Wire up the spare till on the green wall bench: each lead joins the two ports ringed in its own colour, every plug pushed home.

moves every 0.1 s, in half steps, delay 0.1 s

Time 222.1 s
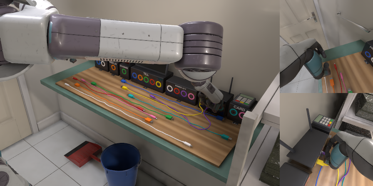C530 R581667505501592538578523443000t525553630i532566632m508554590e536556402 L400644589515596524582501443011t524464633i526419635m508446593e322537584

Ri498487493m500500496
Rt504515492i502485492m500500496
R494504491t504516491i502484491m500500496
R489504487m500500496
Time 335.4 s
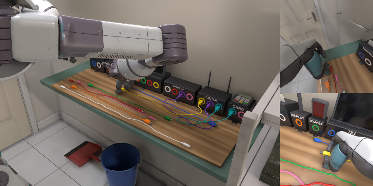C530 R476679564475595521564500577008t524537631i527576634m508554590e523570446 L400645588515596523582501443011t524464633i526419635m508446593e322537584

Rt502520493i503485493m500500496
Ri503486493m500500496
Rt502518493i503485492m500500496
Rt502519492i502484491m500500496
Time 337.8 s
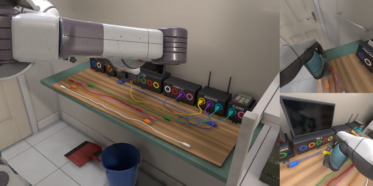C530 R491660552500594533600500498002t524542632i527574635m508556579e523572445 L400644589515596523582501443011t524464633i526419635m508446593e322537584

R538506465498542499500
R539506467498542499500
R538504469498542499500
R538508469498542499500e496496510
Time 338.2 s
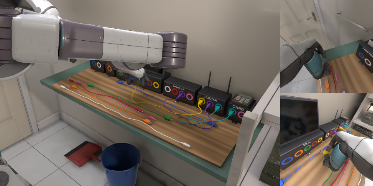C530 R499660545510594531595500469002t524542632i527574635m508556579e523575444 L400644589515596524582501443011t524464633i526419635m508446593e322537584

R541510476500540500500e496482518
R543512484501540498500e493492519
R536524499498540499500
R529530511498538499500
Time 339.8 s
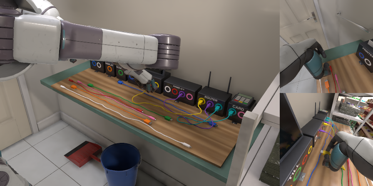C530 R510666542522595524573500432003t525542633i527573635m508556578e519578451 L400644589515596524582501443011t524464633i526419635m508446593e322537584

hold
R511502513498500499500
R519506526
R522506532497500498500
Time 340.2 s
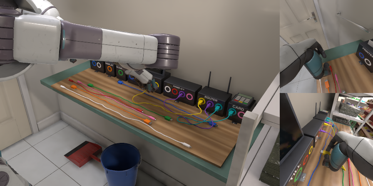C530 R512667544523595523573499432003t525542633i527573634m508556578e518578453 L400644589515596524582501443011t524464633i526419635m508446593e322537584

R518508528t501509496i502491495
R517504522499498497500
R515500518t501508497i502492496
R511498513
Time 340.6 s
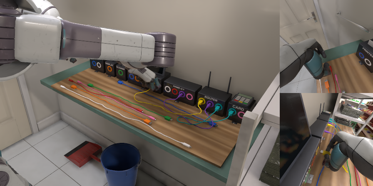C530 R516668549524595522574497433002t525542632i528573635m508556578e516578456 L400645589515596524582501443011t524464633i526419635m508446593e322537584

R506498509
hold
hold
hold
hold
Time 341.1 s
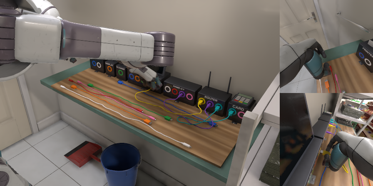C530 R517668550524595522574497433002t525542632i528573635m508556578e515578457 L400645589515596524582501443011t524464633i526419635m508446593e322537584

R500500500502500501500
R502500501502498501500
R506500506502498501500
R508500510
R506500509
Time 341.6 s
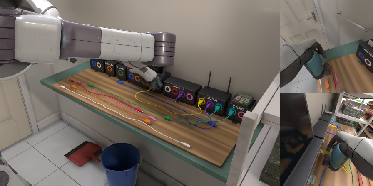C530 R517668551523595523574498433002t525542633i528573635m508556578e515577457 L400644589515596524582501443011t524464633i526419635m508446593e322537584

Rt501510496i501489494
Rt502512495i501487493
Rt502514494i502485492
R503500502t504519491i504481489m500500501
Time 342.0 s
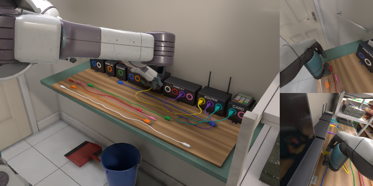C530 R518668552523594523574498433002t524542632i527573635m508556578e515577457 L400644589515596524582501443011t524464633i526419635m508446593e322537584

R508500510t504523488i505478486
R513502517t504525487i505476485
R513502517
R513500517t505525487i505475484
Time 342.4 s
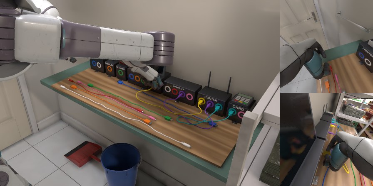C530 R519668553523595523574498433002t522543632i527574635m508556579e515577458 L400644588515596524582501443011t524464633i526419635m508446593e322537584

hold
hold
R501502503
R498502496
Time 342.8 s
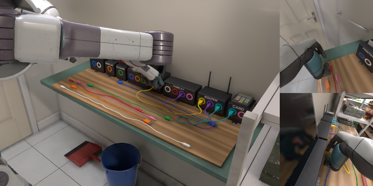C530 R520668554523594523574499433001t521543632i528574636m508556579e514577458 L400644588515596524582501443011t524464633i526419635m508446593e322537584

hold
hold
hold
hold
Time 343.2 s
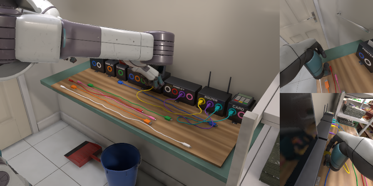C530 R520668554523594524574499433001t522543633i528573636m508556579e515577458 L400645589515596523582501443011t524464633i526419635m508446593e322537584

R500502500t506519491i503480488 Lt500498500i500502500
R499502502t502507497i501493496 Lt500495500i500505500
Rt500499500i501500500 Lt500495500
R500500500i501501500 Li500505500
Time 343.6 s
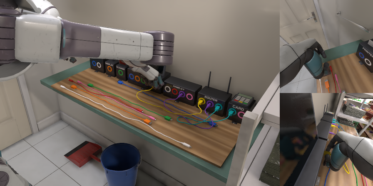C530 R519668554523594523574498433002t522543633i527573636m508556579e515577458 L400645589515596523582501443007t524461633i526422635m508446593e322537584

R501500498t500499500i500501500 Lt500498500i501505500
Rt500499500i500501500 L504500500t500498500i501505500
R499500497t500497500i500503500 L525506494t500497500
R496496495t501493501i499507500m500499504 L548514487t500497500
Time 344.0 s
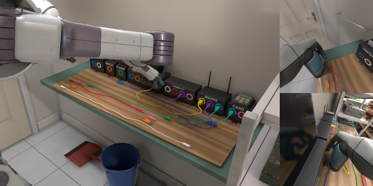C530 R519668553523594523574498433005t522541633i528575636m508556579e515577458 L400645589515596524582501443001t524458633i527428635m508446593e324537584

R488480486t501493500i498506499m500500507 L574522479501500503500t500499499i500502499
R483460471t502497500i498503499m500500507 L592524476t501494497i501507497m500500497
R489452444m500500508 L601526473501498503500t500498500i499500500m500500501e619522497
R500458420498502503500m500499506e543458442 L601526473501498503500t500496499i500503499m500500499e618522490
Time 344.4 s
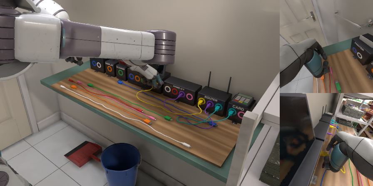C530 R517662549523594524574498433013t523535633i526581635m508555586e519574453 L416649585514596524583502444000t525454632i528433634m508446591e344542585

R527472406m500499506e547448430 L600526470501498503500t499501502i499496502m500500502
R552482407e546452420 L601524473501500503500
R566494404496500502500 L601528473501500503500
R568496408495500504500 L601528473501500503500t500501500
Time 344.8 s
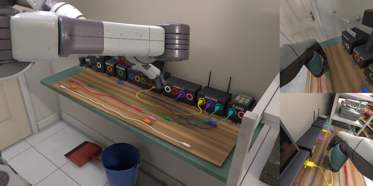C530 R523657531522595523574499433012t524535633i526581635m508554592e528565437 L436654579511596524583504445000t524454633i527430635m509446593e367547581

R570492409 L601526473
R567492410498502503500 L600526474502498501500
R565496409 L596528474502498501500
R565492413497500501500 L593526475501500503500
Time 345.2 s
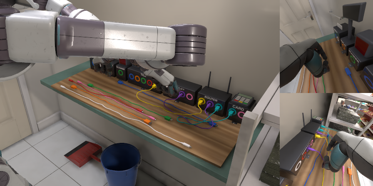C530 R537656513520596521574499432012t524535633i526581635m508554593e534561417 L457660574509596525584506446000t524454633i527429635m509446593e387555573

R560494422497500501500 L585522477
R552494433 L574520479502500501500
R541496445499502502500 L558516486
R530496458 L544512489
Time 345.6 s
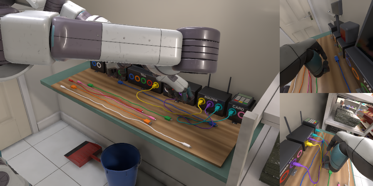C530 R548655497520596520574499432012t524535633i526581635m508554593e536559401 L473665569507597525584508446000t524454633i527429635m509446593e401560564

R516498477 L525506494500500500500
R504500493
R500500500
hold
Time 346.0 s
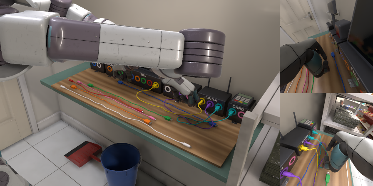C530 R552654493519596520573499432012t524535633i526581635m508554593e536558398 L478666568506597525584509446000t524454633i527429635m509446593e404562562

hold
hold
hold
L501500503
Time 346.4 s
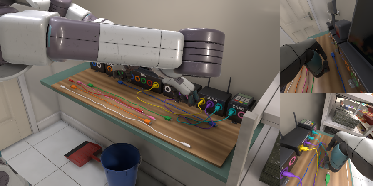C530 R552654493520596520573499432012t524535633i526581635m508554593e536558398 L477666568507597525584508446000t524454633i527429635m509446593e404562562

L501500503
hold
hold
hold
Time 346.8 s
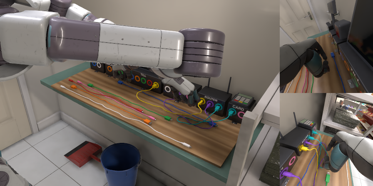C530 R552654493520596520573499432012t524535633i526581635m508554593e536558398 L478666568507597525584508446000t524454633i527429635m509446593e404562562

L511512513
L523524528
L533536539
L534538540
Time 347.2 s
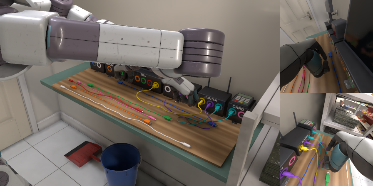C530 R551654493520596520573499432012t524535633i526581635m508554593e536558398 L481670573506597525584508446000t524454633i527429635m509446593e406565559

L529538534
L521534527
L514530516
L506526509
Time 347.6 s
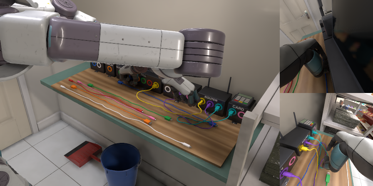C530 R552654493520596520573499432012t524535633i526581635m508554593e536558398 L486677579506597525584509446000t524454633i527429635m509446593e410570555

L503514502
L500506500
hold
hold
L500502500
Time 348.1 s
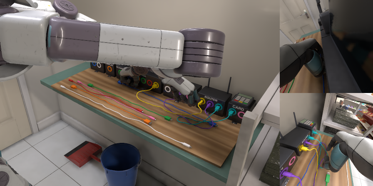C530 R552654493520596520573499432012t524535633i526581635m508554593e536558398 L486679579507597525584508446000t524454633i527429635m509446593e411572554

hold
L500504500
hold
Lt500501501
hold
L498502499
L488502486500496500500t499501502
L478502470500492500500
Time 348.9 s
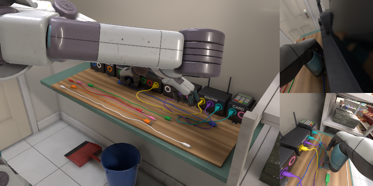C530 R552654493520596520573499432012t524535633i526581635m508554593e536558398 L486679578507597525584508447000t525454633i527429635m509446593e410572555

L471502459500480500500
L470502456500468500500t498502501
R500500500 L470502456500460500500
L471498459500460500500t497502501
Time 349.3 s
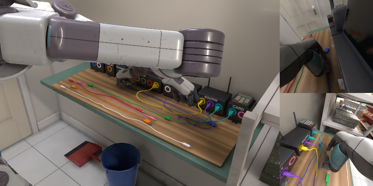C530 R551654493520596520573499432012t524535633i526581635m508554593e536558398 L480679570503596526593507464000t525454634i527429636m509446593e409574555

L478480470504468498500
L484460483508474495500t498501500
L483446497512476491500t501500499
L478446501513474489500t501499499
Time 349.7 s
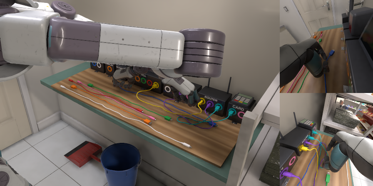C530 R552654493520596520573499432012t524535633i526581635m508554593e536558398 L476672566500595531599505484000t523456634i527429636m509446593e407572557

L477456507513476489500
L477466511511480493500t501499500
L485484509507488497500
hold
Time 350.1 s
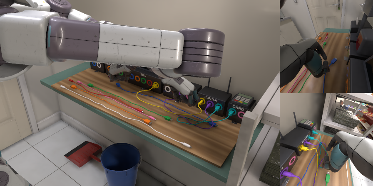C530 R551654493520596520573499432012t524535633i526581635m508554593e536558398 L471665568501592539600500498000t524455633i527429636m509446593e402569562

hold
L501500498
L500502500t500502500i500498500
L499506509502494501500t500505500i499495500
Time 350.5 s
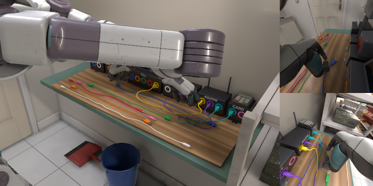C530 R552654493520596520573499432012t524535633i526581635m508554593e536558398 L472665568501592539600500498000t524455634i527429636m509446593e402569561

L498512518504486500500t500508500i499492500
L498518522505482499500t500511501i499490500
L499520525505480499500t500510500i499490500
L498522522504480500500
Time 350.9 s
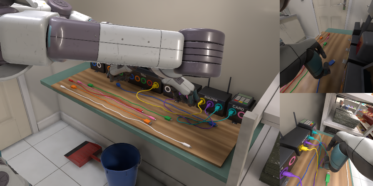C530 R552654493520596520573499432012t524535633i526581635m508554593e536558398 L471668572496591542600500510013t524465634i526418635m508446593e404572560

L499522521506482501500
L500524516506482501500
L499526513507482500500
L499528513505484499500
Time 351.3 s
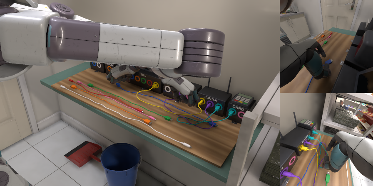C530 R552654493520596520573499432012t524535633i526581635m508554593e536558398 L470673576490589544597500523018t524468634i525415636m508446593e407577556

L498528511503488499500
L500526507502492501500
L499522506
L500518504
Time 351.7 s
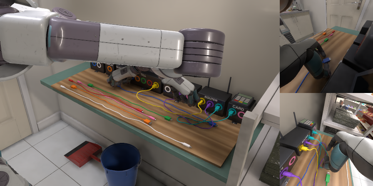C530 R552654493520596520573499432012t524535633i526581635m508554593e536558398 L470678578486588545596500530018t524468634i525415636m508446593e409581552

L499516502
hold
Lt500501500
hold
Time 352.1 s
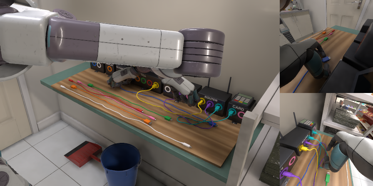C530 R551654493520596520573499432012t524535633i526581635m508554593e536558398 L470679578487588545596499529018t525468633i526415635m508446593e409582552

hold
Lt499499500i499501500
Lt499496501i500505501
hold
hold
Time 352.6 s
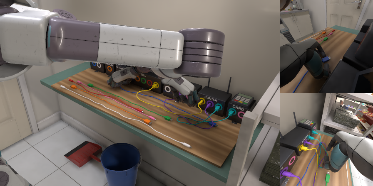C530 R551654493520596520573499432012t524535633i526581635m508554593e536558398 L470679578487588545596499529016t525468633i526417635m508446593e409582552

Lt499496500i500505500
Li501506500
hold
Lt499496500i501505500
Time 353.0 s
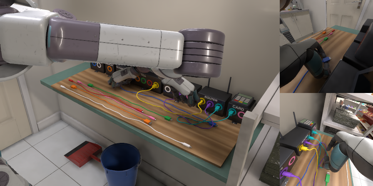C530 R552654493520596520573499432012t524535633i526581635m508554593e536558398 L470679578487588545596499529011t525466633i526423636m509446593e409582552

Li501505500
Lt499496500i500505500
Lt499496500i500505500
Lt499497499i500503498m500500499
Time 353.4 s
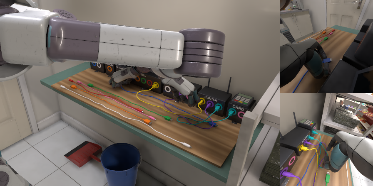C530 R552654493520596520573499432012t524535633i526581635m508554593e536558398 L470679578487588545596499529007t525464633i527428636m509446593e409582552

Lt500489496i502510494m500500497
Lt501481491i504517489m500501496
Lt501479490i504519488m500500496
Lt501478491i504520488m500500496
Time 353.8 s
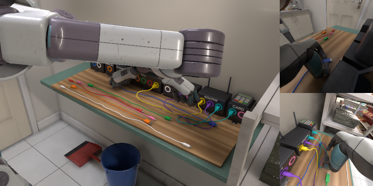C530 R552654493520596520573499432012t524535633i526581635m508554593e536558398 L470680578487588545596499529004t525462632i527429635m509446590e409582552

Lm500500496
Lm500500496
Li504521487m500500496
hold
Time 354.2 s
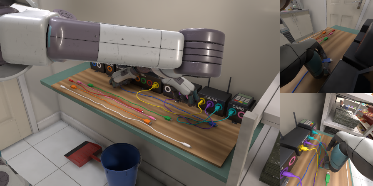C530 R552654493520596520573499432012t524535633i526581635m508554593e536558398 L470679578487588545596499529004t525462633i528429636m509446585e409582552

Lt502479490m500500496
L497504501
L493488500
L484468504m500499498
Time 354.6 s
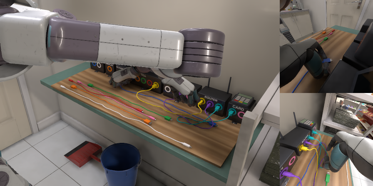C530 R552654493520596520573499432012t524535633i526581635m508554593e536558398 L470679578487588545596499529004t525462633i527429636m509446581e408581553

L458450514t502480491i504520487m500499498
L430448523m500499498
L406454527t503479490i505521486e420440570
L400460530e427416566
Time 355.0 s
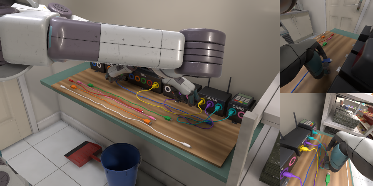C530 R552654493520596520573499432012t524535633i526581635m508554593e536558398 L460670581487588546596499529004t524461633i528429636m509445579e396572565

L398460534499496502500i504521486e431410556
L398466534499492502500e420434550
L398472541497492501500e412458545
L399482551497492501500
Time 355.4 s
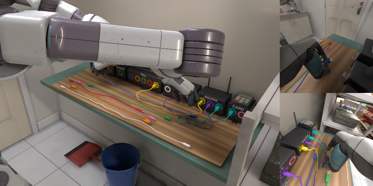C530 R552654493520596520573499432012t524535633i526581635m508554593e536558398 L440662588487588546595498531004t524462633i527429636m509444578e380558576

L401490562499494502500t502481491i504520487
L406498567499494502500t502485493i503516490m500499499
L408500566499494502500t502489496i503513493m500499498
L410498567499494502500t501491497i499510494m500499499
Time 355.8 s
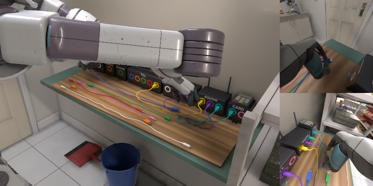C530 R551654493520596520573499432012t524535633i526581635m508554593e536558398 L420660600485588544594499535004t524461633i533430636m509444578e362554582

L408498566499494502500t502491497i495510494
L408500566500494500500m500500501e429486513
L409500569500494500500e428488510
L410498567500494500500t502489496m500501501e424500505
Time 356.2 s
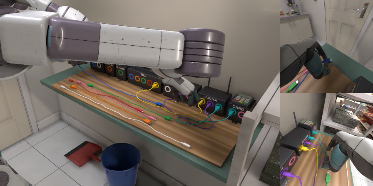C530 R552654493520596520573499432012t524535633i526581635m508554593e536558398 L402660614483588543592499539005t525462633i527429636m509443577e347552584

L408498566502494501500t501490496i502510494
L408498566502494501500t501489496i502511494
L408502566t501490496i502510494
L410500567500496500500
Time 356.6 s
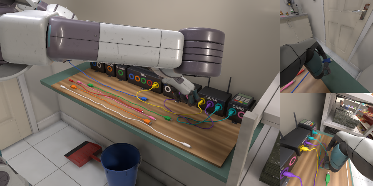C530 R551654493520596520573499432012t524535633i526581635m508554593e536558398 L383660628480588542590499543005t525462633i527429636m509444578e333552585

L410498567500494500500t502489496i503511493
L408498566500494500500t501491497i502510494
L410500567502494501500e457494497
L411498565502494501500t501488496i501512493e463494496
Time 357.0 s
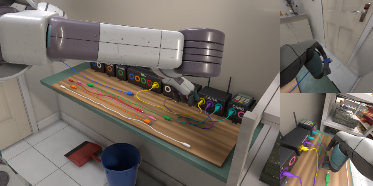C530 R552654493520596520573499432012t524535633i526581635m508554593e536558398 L364659641479589541589499546005t525462633i528429636m509444578e322551584

L420498559t502486494i503514491e467498496
L438496549t502484493i503516490e473498495
L490502513500504500500t503482492i504518489
L544502478500512500500t503480491i501520487
